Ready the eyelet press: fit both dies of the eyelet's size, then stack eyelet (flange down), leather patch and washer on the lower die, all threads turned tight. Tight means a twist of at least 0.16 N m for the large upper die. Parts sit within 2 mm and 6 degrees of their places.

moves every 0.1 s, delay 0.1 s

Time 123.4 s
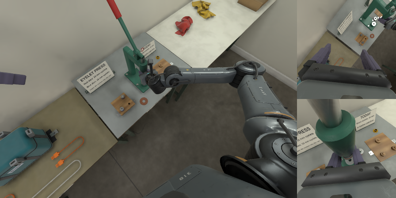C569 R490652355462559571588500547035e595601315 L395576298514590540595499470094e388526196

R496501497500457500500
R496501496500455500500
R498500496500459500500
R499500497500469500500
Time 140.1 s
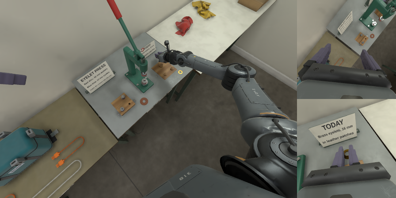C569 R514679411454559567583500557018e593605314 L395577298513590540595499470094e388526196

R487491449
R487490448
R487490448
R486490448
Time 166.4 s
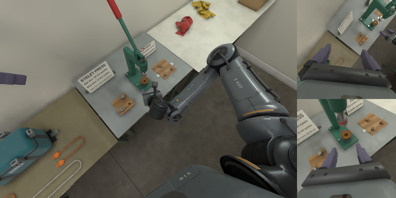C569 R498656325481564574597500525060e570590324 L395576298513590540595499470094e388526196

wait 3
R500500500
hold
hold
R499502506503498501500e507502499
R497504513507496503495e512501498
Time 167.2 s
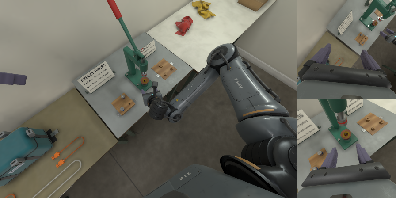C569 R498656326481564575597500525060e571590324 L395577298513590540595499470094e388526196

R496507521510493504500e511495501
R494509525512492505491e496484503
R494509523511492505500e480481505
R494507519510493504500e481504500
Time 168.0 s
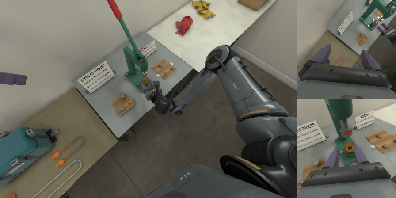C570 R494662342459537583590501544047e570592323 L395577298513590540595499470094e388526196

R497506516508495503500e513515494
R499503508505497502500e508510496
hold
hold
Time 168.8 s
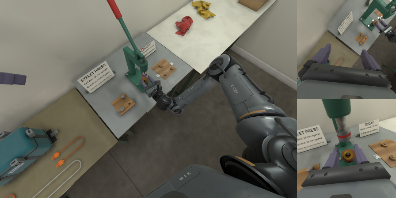C569 R492665350451524584586499551047e575600321 L395576298513590540595499470094e388526196

R499503501
R499506502e504507497
R499507502e506509496
R499507502e505508496
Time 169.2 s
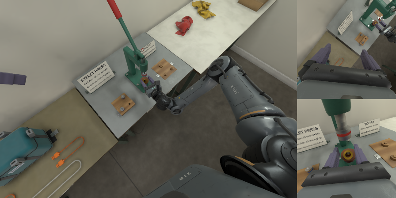C569 R492667350451524584586499551047e576602320 L395576298513590540595499470094e388526196

R499506502501499500500e504507496
R499504502e505506497
R500503501500500500500e505505497
Re505504497
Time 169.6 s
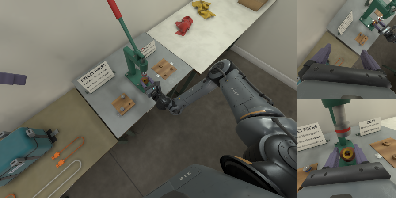C569 R491669351450523584586498552047e578605318 L395576298513590540595499470094e388526196

hold
hold
hold
R500500500500500500480
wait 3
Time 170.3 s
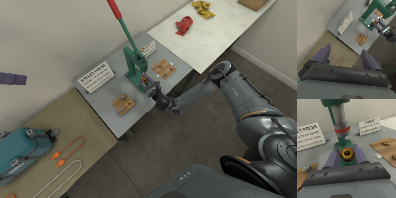C569 R492669351450523584586498551047e579606318 L395577298513590540595499470094e388526196

hold
hold
R499499501498500499500
R498498502495500498495e512492502
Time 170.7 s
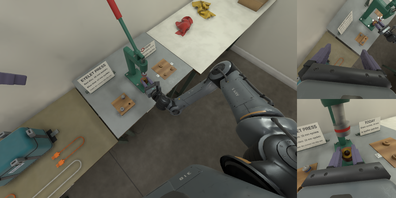C569 R492669351450523584586498551031e579606318 L395577298513590540595499470094e388526196

R499497504492500496500e520490501
R499499504490500495500e524486501
R498499504489499494500e522484501
R498500504489499494500
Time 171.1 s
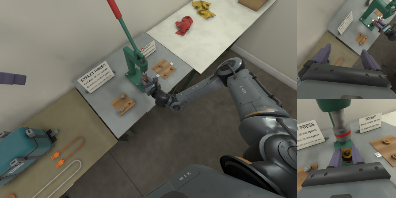C569 R491668352452535581586499551031e585601318 L395576298514590540595499470094e388526196

R499500503491500496500
hold
hold
hold
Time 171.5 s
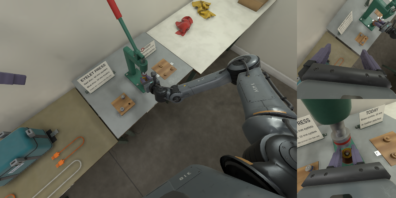C569 R490668354454547576586501551031e592597318 L395576298513590540595499470094e388526196

hold
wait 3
R500501499500500499500
R501503499
R501503499
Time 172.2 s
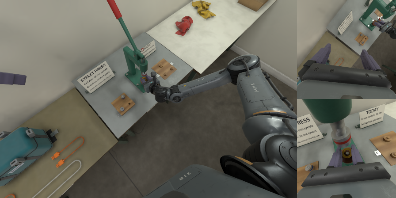C569 R490668354455547576586500552031e591597318 L395576298513590540595499470094e388526196

R501503499
R500503500
R499502501
R499501501
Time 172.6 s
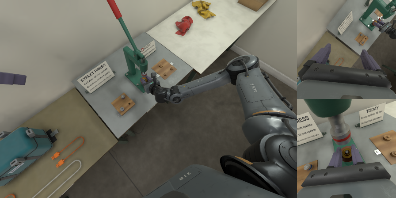C569 R491670353455547576586500552031e591598318 L395576298513590540595499470094e388526196

R499501502
R499501501498500499500
R499502500495500497500
R500502500494500496500
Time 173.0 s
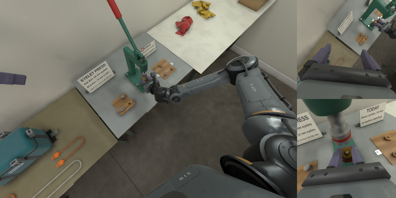C569 R490670354455548575586500552031e591598318 L395576298513590540595499470094e388526196

R501503500493500496500
R502504499495500497500
R502506499
R502508498499499499500
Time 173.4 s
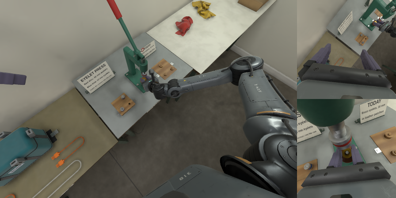C569 R490671354458557571586500551031e594598317 L395576298513590541595499470094e388526196

R501500499499500499500
hold
R500501499500500500500
hold
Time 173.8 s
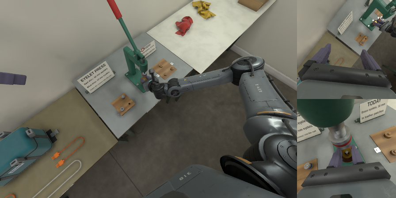C569 R490671354458557570586500551031e594597317 L395576298513590540595499470094e388526196

hold
R500501500
R500501500500500499514
hold
hold
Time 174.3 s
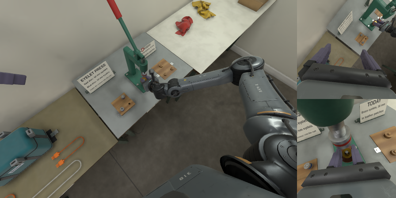C569 R490671354458557571586500551031e594597317 L395576298513590540595499470094e388526196

hold
hold
hold
R501498499
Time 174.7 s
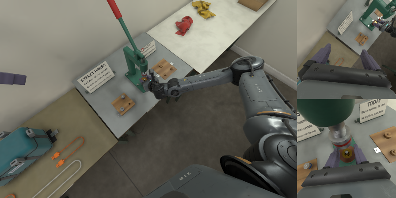C569 R490671354458557571586499551045e594598317 L395576298513590540595499470094e388526196

R502492497
R503487494
R507487487
R511488479499501500500
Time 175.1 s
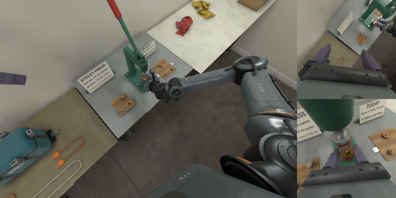C569 R491667352458557571586499551045e595596317 L395576298513590540595499470094e388526196

R513488470498505500500
R511488468497508499500
R506489473497509498500
R502490480497509499500
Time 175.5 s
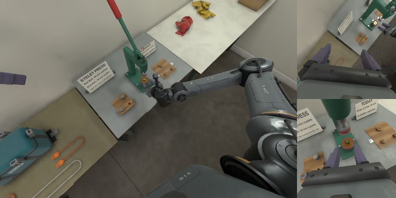C569 R496662339465560572590500544045e600597315 L395576298514590540595499470094e388526196

R500491482498508499500
R502491483498508499500
R503491485498509499500
R503493488498507499500
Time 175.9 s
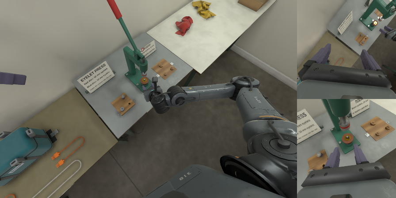C569 R498657331476564573595500531045e599619303 L395576298513590540595499470094e388526196

R501496494499504499500
Re497507496
hold
hold
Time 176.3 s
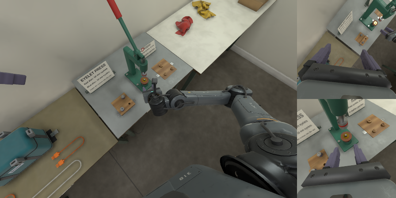C569 R498656329479565573596499528045e598623300 L395576298513590540595499470094e388526196

hold
hold
hold
hold
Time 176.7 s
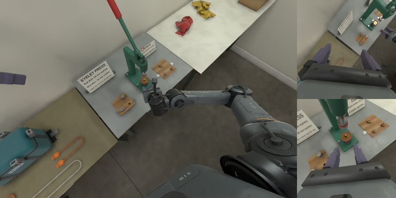C569 R498656329479565573596499528045e598623300 L395576298513590540595499470094e388526196

hold
hold
hold
hold
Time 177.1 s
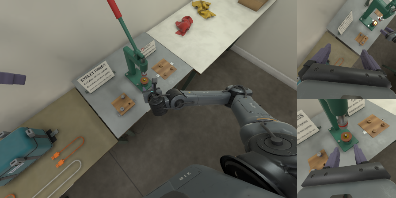C569 R498656329479565573596499528045e598623300 L395576298513590540595499470094e388526196

done
